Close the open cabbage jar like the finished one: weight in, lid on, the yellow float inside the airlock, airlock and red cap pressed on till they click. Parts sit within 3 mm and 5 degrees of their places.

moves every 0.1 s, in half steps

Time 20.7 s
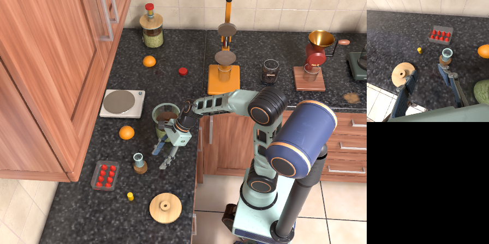C552 R467823452450583474454499589066e557711427

R526528410500460498500
R528526416500462498500
R533528420500462496500
R533528426500464496500
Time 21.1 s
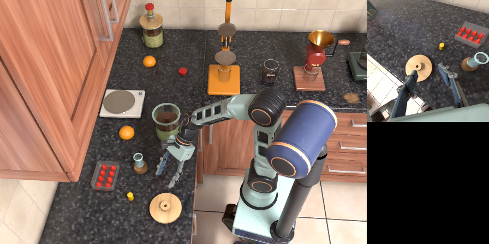C552 R474829434461584462431500572066e557711426

R532528434502468498500
R523534450500476500500
R510536471500486500500
R503528486
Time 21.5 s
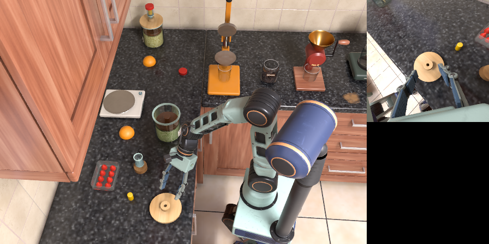C552 R477836425467584457420500561066e553712426

R500512494
R500504498
hold
hold
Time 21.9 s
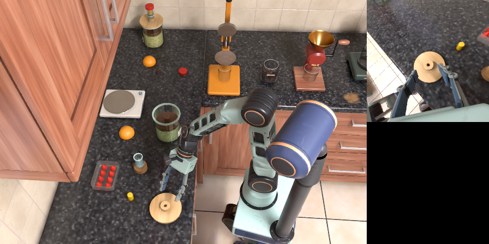C552 R477837424467584457421500561066e552712426

hold
hold
R491516493
R485532485
R478548477
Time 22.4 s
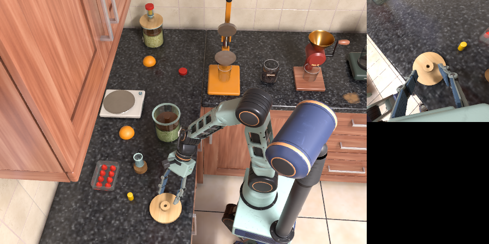C552 R475841422467584457421500561066e547713427

R478552473
R482542477
R489528485500500500500
R493518492
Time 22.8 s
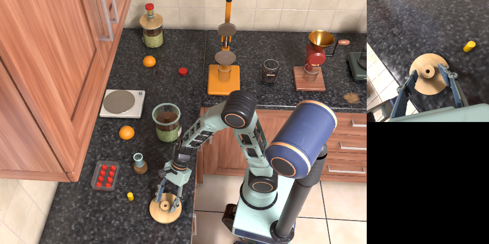C552 R472850418468584457420500560066e537716428

R496510496
hold
R500500498
hold
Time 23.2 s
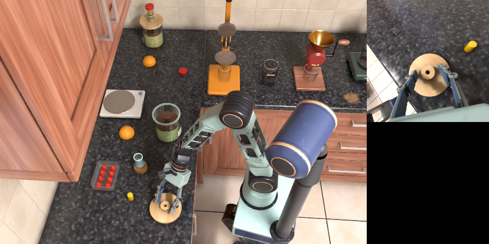C552 R471851417467584457420500561066e535716428

R500500500
R500500500500500500460
R500500500500500500460
R500500500500500500460
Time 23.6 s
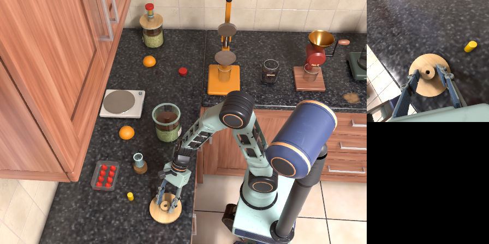C552 R471851417467584457420500561047e535716428

R500500500500500500460
R500500500500500500460
hold
hold
hold
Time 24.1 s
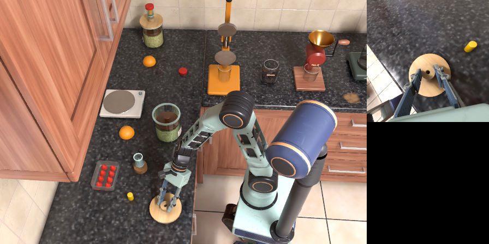C552 R471851417467584457420500560039e535716428

R500480500
R500456502
R494430506500504500500
R487414515500508500500
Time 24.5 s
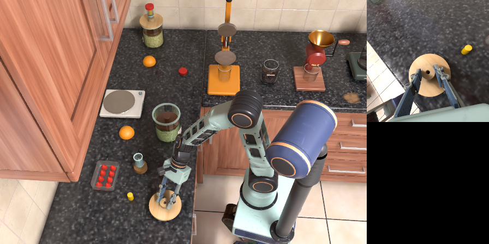C552 R471842418467584457421500561039e544714426

R474412536500514500500
R466424552498522500500
R457444569498530500500
R454456583500534502500
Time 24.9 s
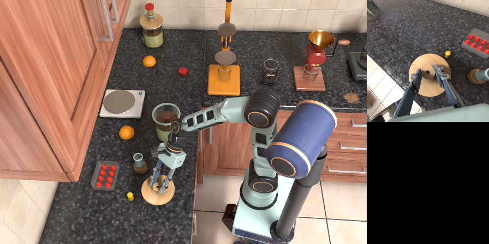C552 R464826428461584463432501573039e553712425

R460464591500536502500
R470468592500536500500
R478466594500536500500
R487466595502536502500
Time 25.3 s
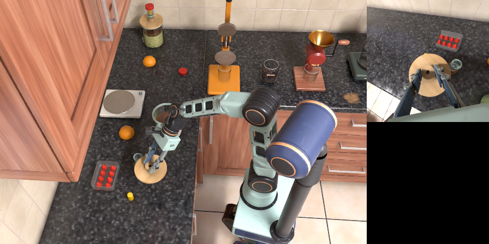C552 R457818449453584474454501589039e553712427

R497466598502536502500
R505466596500536500500
R513466595500536500500
R521466595500536500500
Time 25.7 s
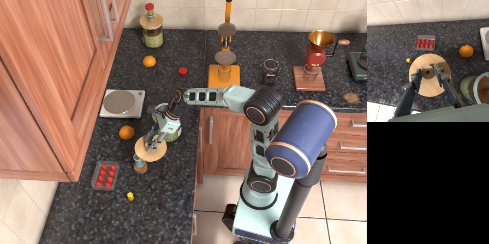C552 R458811470447584488479501598039e555712428

R530466592500536500500
R536466590502536500500
R544468585502534500500
R550470585500534500500
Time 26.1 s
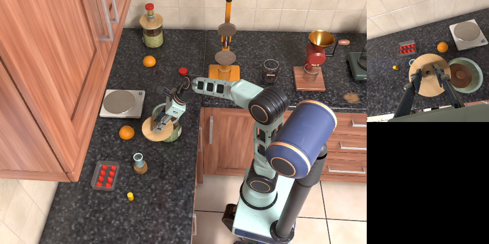C552 R466804489446584503506500600039e559711428

R546486579500532500500
R537504574502528500500
R520518553502516500500
R508524536500508500500
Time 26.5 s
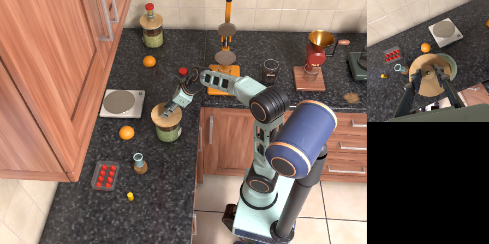C552 R474804505447584513525500597039e558712429

R501520518
R501510508
R500502502
R500500502
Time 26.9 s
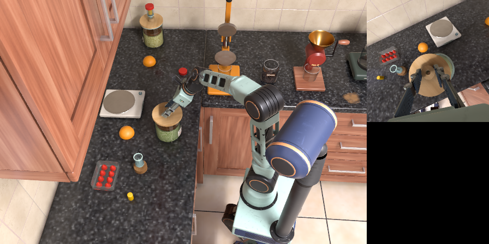C552 R474807507448584514526501596039e555712431

hold
R500500500
hold
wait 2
R495504518
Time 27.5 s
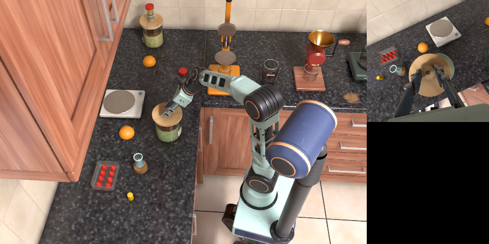C552 R474807507448584514526500597039e555712431

R490508535
R489516541
R492522535
R498524522
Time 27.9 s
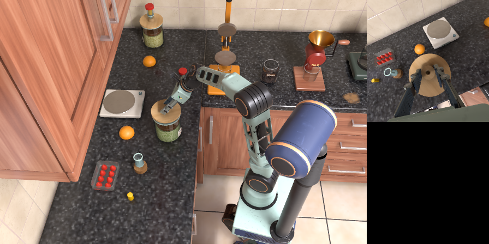C552 R472810515448584513526501597039e547714436

R499524508
R500522500
R500518498
R500510498
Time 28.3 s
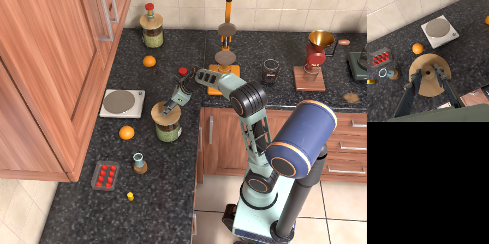C552 R471815516447584514526500597039e544715438

R502504498
R502504498500500498500
hold
hold
